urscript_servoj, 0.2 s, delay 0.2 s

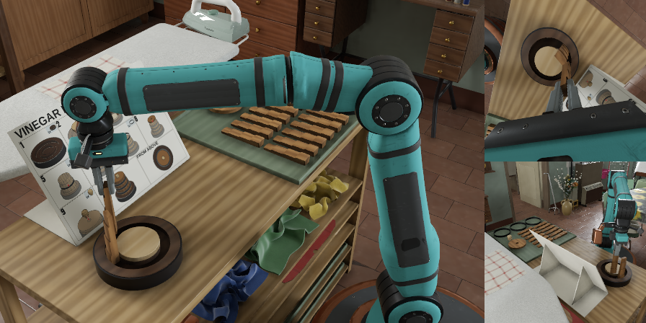R joints -38 10 85 0 85 81, 609 432 192, 0 0 -100, 68 73 0, 10. Camera -172 965 938, 49 -63 -60, -79 -62 0
servoj([-0.6682, 0.1695, 1.4821, -0.0035, 1.4887, 1.4219])
rq_move(231)

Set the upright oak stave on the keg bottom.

servoj([-0.6883, 0.1845, 1.4822, 0.0006, 1.4737, 1.4415])
rq_move(255)
